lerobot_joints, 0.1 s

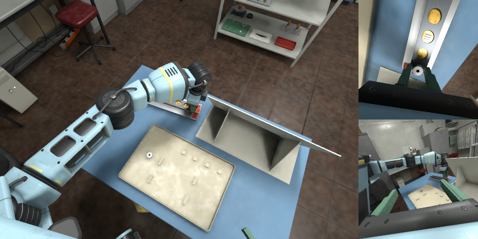R joints 67 42 -34 125 111 -46 142, 422 -40 289, 2 100 -7, 100 -2 -4, 110. L joints 111 32 -86 37 -94 83 134, 672 412 58, 0 0 -100, 77 63 0, 34. Torso joints 347. Base. Camera 364 67 783, 26 39 -88, 84 -54 1
{"right_j1.pos": 67.0, "right_j2.pos": 41.7, "right_j3.pos": -33.8, "right_j4.pos": 125.2, "right_j5.pos": 111.3, "right_j6.pos": -46.0, "right_j7.pos": 142.3, "right_grip.pos": 100, "left_j1.pos": 111.4, "left_j2.pos": 32.5, "left_j3.pos": -86.4, "left_j4.pos": 36.9, "left_j5.pos": -93.6, "left_j6.pos": 82.6, "left_j7.pos": 133.6, "left_grip.pos": 31, "t1.pos": 346.7, "forward.pos": 0.0, "left.pos": 0.0, "turn_left.pos": 0.0}

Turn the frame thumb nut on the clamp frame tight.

{"right_j1.pos": 67.0, "right_j2.pos": 41.7, "right_j3.pos": -33.8, "right_j4.pos": 125.2, "right_j5.pos": 111.3, "right_j6.pos": -46.0, "right_j7.pos": 142.3, "right_grip.pos": 100, "left_j1.pos": 111.4, "left_j2.pos": 32.5, "left_j3.pos": -86.4, "left_j4.pos": 36.9, "left_j5.pos": -93.6, "left_j6.pos": 82.6, "left_j7.pos": 133.1, "left_grip.pos": 0, "t1.pos": 346.7, "forward.pos": 0.1, "left.pos": 0.0, "turn_left.pos": 0.0}
